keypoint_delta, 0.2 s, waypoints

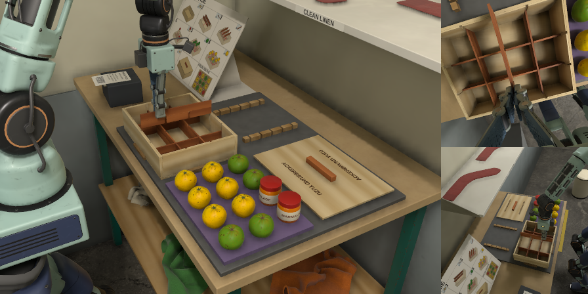R -160 573 1080, -2 100 -2, 47 -1 -88, 3. Base. Camera 700, 0 54 84, 100 0 0

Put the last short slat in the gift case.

R499502502501500496497500504 B500500500
